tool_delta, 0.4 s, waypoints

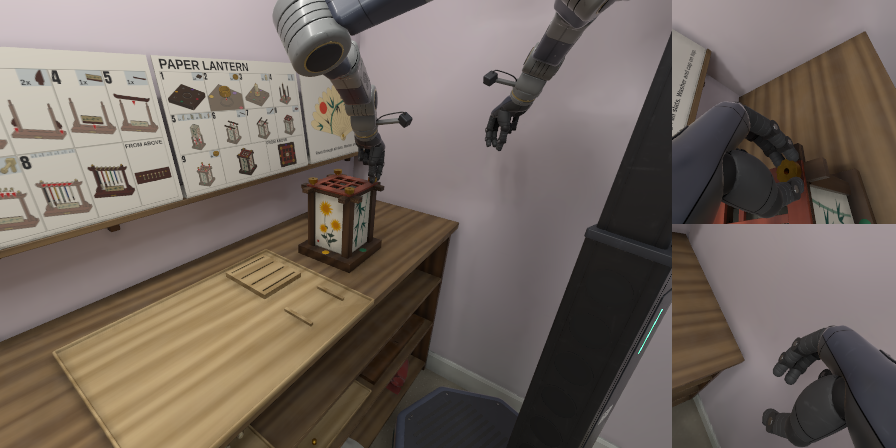R 456 170 948, 0 100 0, 3 0 100, 34, tips 15 23 125, 24 71 126, 6 71 125, -10 40 67, -21 39 60. L 114 264 909, 0 100 -1, -36 -1 -93, 16, tips 16 -30 124, 24 -59 125, 6 -62 125, -10 -40 59, -21 -40 53. Base. Camera 498, 1 41 91, 100 -3 0

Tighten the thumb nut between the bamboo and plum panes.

R500500500500500500501t500500500i500500500m500500500r500501499l500500500 L499500500500500555485t500481494i498509497m500510496r499498497l500499499 B500500500
